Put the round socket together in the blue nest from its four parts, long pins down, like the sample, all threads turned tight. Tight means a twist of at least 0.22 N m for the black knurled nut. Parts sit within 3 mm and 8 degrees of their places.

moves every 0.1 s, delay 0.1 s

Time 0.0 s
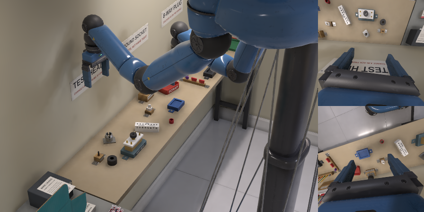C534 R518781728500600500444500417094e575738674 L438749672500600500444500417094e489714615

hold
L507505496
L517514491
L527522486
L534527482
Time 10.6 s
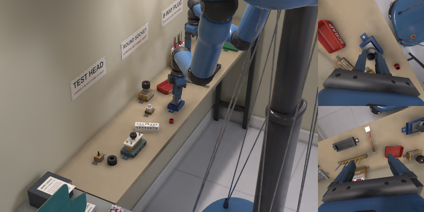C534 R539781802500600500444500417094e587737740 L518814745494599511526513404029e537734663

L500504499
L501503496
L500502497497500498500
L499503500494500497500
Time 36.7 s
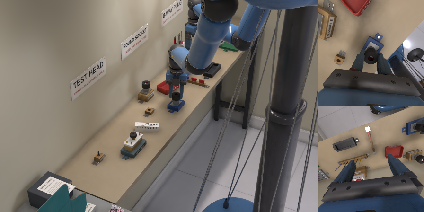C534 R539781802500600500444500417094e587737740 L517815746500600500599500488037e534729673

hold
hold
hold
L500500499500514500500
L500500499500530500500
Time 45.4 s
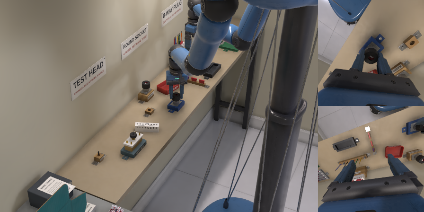C534 R539781802500600500444500417094e587737740 L518815746500600501401500516037e534729672

L500501499500553500500
L500501500500553500500
L500501500500553501500
L500501500500553501500
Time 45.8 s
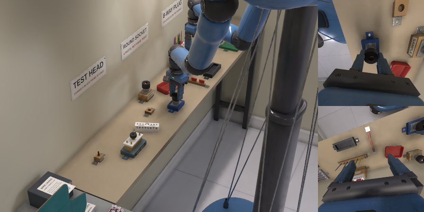C534 R539781802500600500444500417094e587737740 L518816746500600500443500582037e534729673

L499501500500553500500
L499501500500553500500
L499501500500553501500
L500501500500553500500
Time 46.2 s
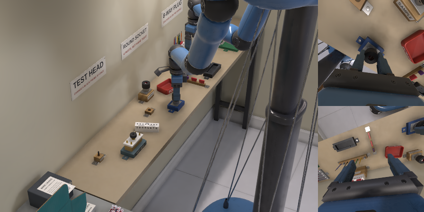C534 R539781802500600500444500417094e587737740 L518816746500600500510500600037e534728673

L499501500500553500500
L500501500501553500500
L500501500501550500512
L500501500500533500500
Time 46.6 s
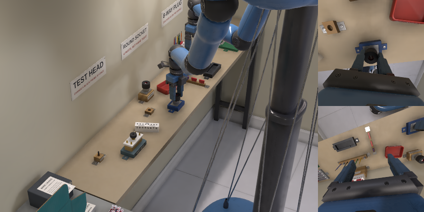C534 R539781802500600500444500417094e587737740 L518816746500600500583500555037e534729673

L500501500500516500500
hold
hold
hold
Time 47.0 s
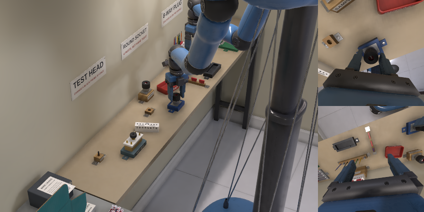C534 R539781802500600500444500417094e587737740 L518816746500600500590500543049e534729673

hold
L500500500
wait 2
L500499500500485500500
L500499500500469500500
L500500500500458500500
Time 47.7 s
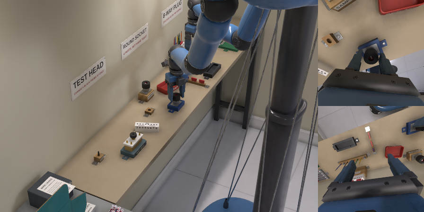C534 R539781802500600500444500417094e587737740 L517816746500600500582500557049e534729673

L500500500500451500500
L500500500500447500500
L500500500500446500500
L500499499500447500500
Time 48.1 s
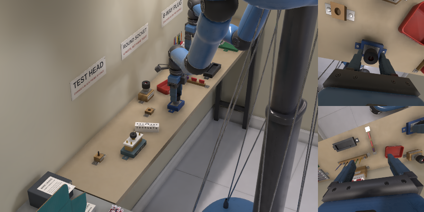C534 R539781802500600500444500417094e587737740 L517816746500600500522500598049e534729673

L500499499500447500500
L500500500500447500500
L500500500500447500500
L501499500500447500500
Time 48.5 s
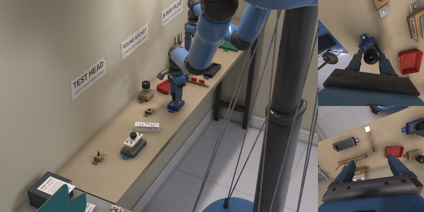C534 R539781802500600500444500417094e587737740 L517816746500600500445500583049e534729673

L501499500500446500500
L500500500500447500500
L500500500500447500500
L500499500500446500500
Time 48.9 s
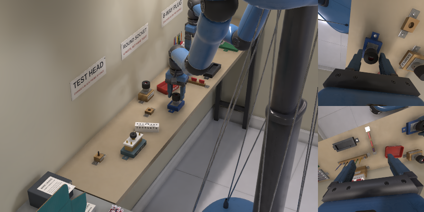C534 R539781802500600500444500417094e587737740 L518816746500600500402500517049e534729673

L500499500500447500500
L500500500500447500500
L500500500500447500500
L500500500500447500500
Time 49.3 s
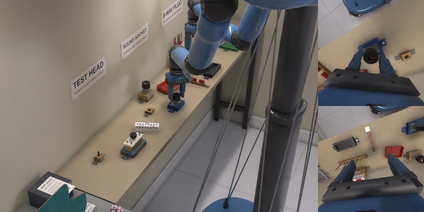C534 R539781802500600500444500417094e587737740 L517816746499600500420500441049e534729673

L500500499500446500500
L500499499500446500500
L500499500500447500500
L500500500501447500500
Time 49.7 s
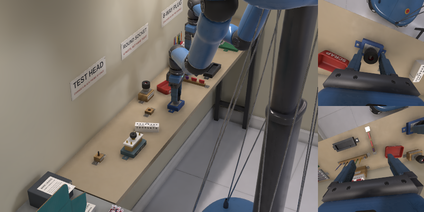C534 R539781802500600500444500417094e587737740 L517816746500600499488499401049e534728673

L500500500501450500460
L500500499500466500460
L500499500500484500460
hold
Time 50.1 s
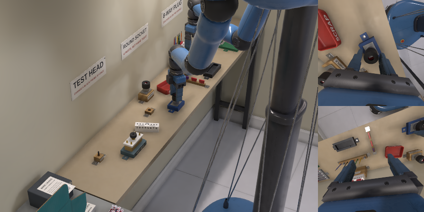C534 R539781802500600500444500417094e587737740 L517816746500600500547500412049e534729673

L500500500500499500460
L500500500500500500490
L500500500500500500490
L500500500500500500490
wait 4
L500500500500515500500
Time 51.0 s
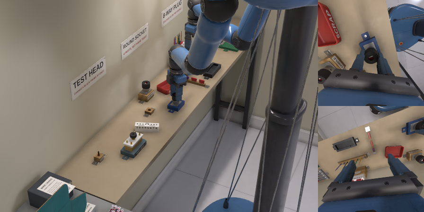C534 R539781802500600500444500417094e587737740 L517816746500600500549500413037e534729673

L500501500500532500500
L500501500500543500500
L500501500500550500500
L500501499500553500500
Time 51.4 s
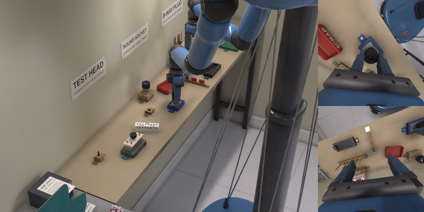C534 R539781802500600500444500417094e587737740 L517816746500600500510500401037e534729673

L500501499500553500500
L500501499499553500500
L500501499500553500500
L500501499500554500500
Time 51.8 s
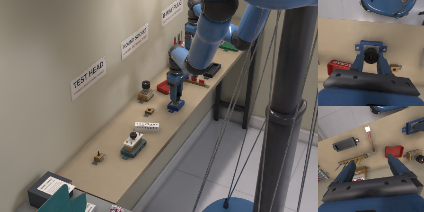C534 R539781802500600500444500417094e587737740 L517816746500600500428500430037e534729673

L500501499499553500500
L500501499500553501500
L500501499500554500500
L500501499500554500500
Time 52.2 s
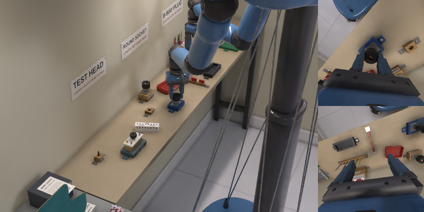C534 R539781802500600500444500417094e587737740 L518816746500600501400500504037e534729673

L500501499500553501500
L500501499500553501500
L499501499500553500500
L499501500500553500500
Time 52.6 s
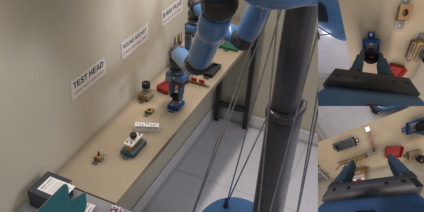C534 R539781802500600500444500417094e587737740 L518816746500600500427500568037e534729673

L499501500500554501500
L499501500500554501500
L499501500500553500500
L499501500500553500500
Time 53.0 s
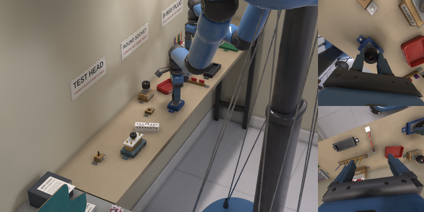C534 R539781802500600500444500417094e587737740 L518816746500600500509500600037e534728673

L499501500501553500500
L499501500501553500500
L500501500500550500512
L500501500500534500500
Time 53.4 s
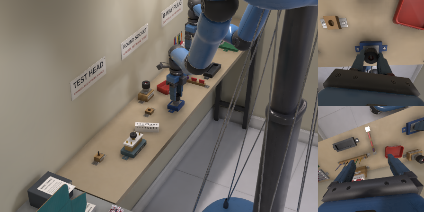C534 R539781802500600500444500417094e587737740 L518816746500600500572500570037e534729673

L500501500500516500500
L500501500500506500500
hold
hold
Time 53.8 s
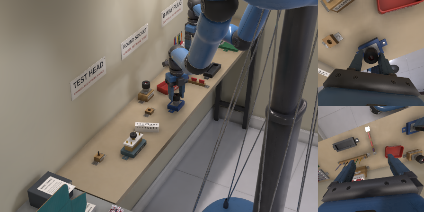C534 R539781802500600500444500417094e587737740 L518816746500600499591500542049e534728674

hold
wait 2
L500500500501484500500
L500500500501468500500
L500500500500457500500
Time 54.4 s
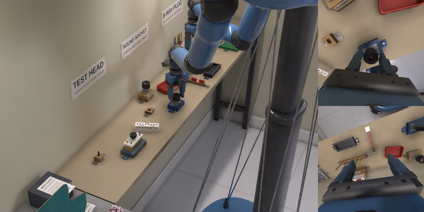C534 R539781802500600500444500417094e587737740 L518816746500600500582500557049e534729673

L500500500500450500500
L500499500500446500500
L500499499500446500500
L500500499500446500500
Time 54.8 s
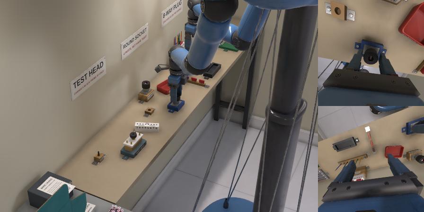C534 R539781802500600500444500417094e587737740 L517816746500600500521500598049e534729673

L500500500500446500500
L500500500500446500500
L500500500500446500500
L500500500500446500500
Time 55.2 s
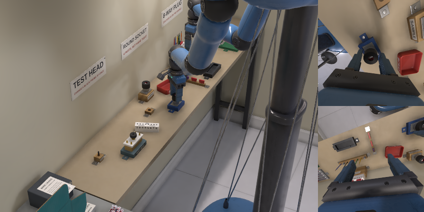C534 R539781802500600500444500417094e587737740 L517816746500600500443500582049e534729673

L500499500500446500500
L500499500500446500500
L500500500500446500500
L500500500500446500500
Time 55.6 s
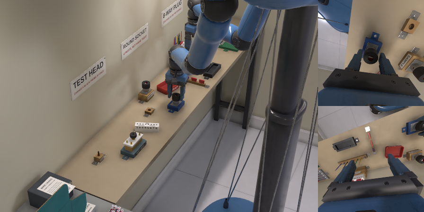C534 R539781802500600500444500417094e587737740 L517816746499600500401499514049e534728673

L500499499501446500500
L500499500501446500500
L500500499500446499500
L500499500500446499500
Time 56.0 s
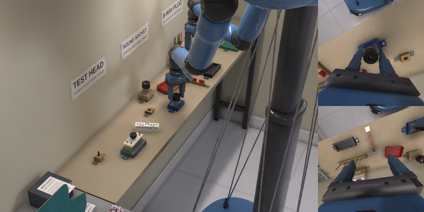C534 R539781802500600500444500417094e587737740 L517816746500600500423500437049e534729673

L501500500500446500500
L501500500500446500500
L500500500500446500500
L500499500500445500500
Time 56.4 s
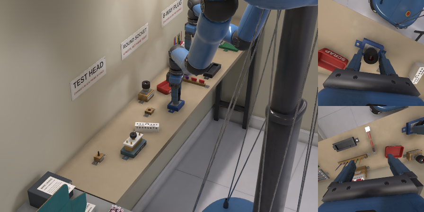C534 R539781802500600500444500417094e587737740 L517816746500600500494500400049e534728673

L500499500500449500460
L500500500500466500460
L500500500500484500460
L500500500500495500460
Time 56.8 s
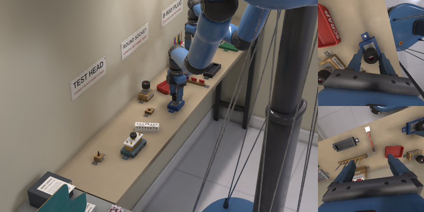C534 R539781802500600500444500417094e587737740 L517816746500600500553500415038e534728673

L500500500500499500490
L500500500500500500490
L500500500500500500490
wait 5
L500500500500516500500
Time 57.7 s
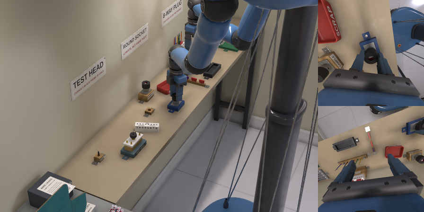C534 R539781802500600500444500417094e587737740 L517816746500600500555500417038e534728674

L500500500500532500500
L500500500500543500500
L500500500500550500500
L500501499500554500500
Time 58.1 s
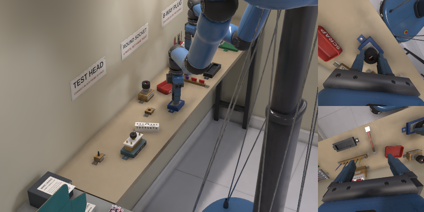C534 R539781802500600500444500417094e587737740 L517816746500600500497500400038e534728673

L500501499500554500500
L500501499500554500500
L500501500500554500500
L500501500500554500500
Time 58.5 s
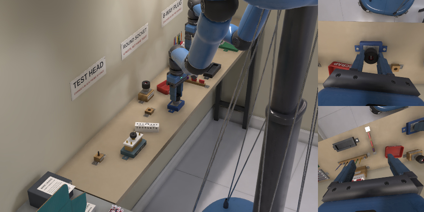C534 R539781802500600500444500417094e587737740 L517816746500600500425500434038e534728673

L500501500500554500500
L500501500500554500500
L500501500500554500500
L500501500500554500500
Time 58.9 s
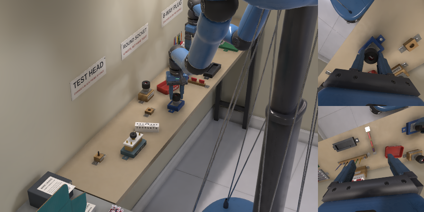C534 R539781802500600500444500417094e587737740 L518816746500600500400500510038e534728673

L500501500500554500500
L500501500500554500500
L500501500500554500500
L499501500500555500500
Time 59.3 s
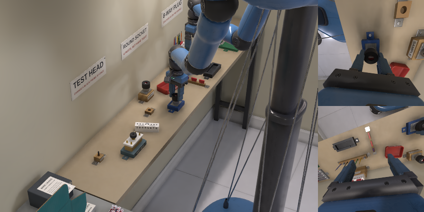C534 R539781802500600500444500417094e587737740 L518816746500600500440500580038e534728673

L499501500500553500500
L499501500500545500500
L500501500500536500500
L500501500500528500500
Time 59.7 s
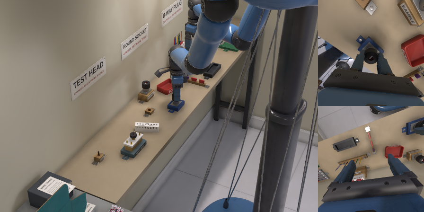C534 R539781802500600500444500417094e587737740 L518816746501600500504500600038e534728673

L499501500500522500500
L499501500500518500500
L500501500500516500500
L500501500500511500500
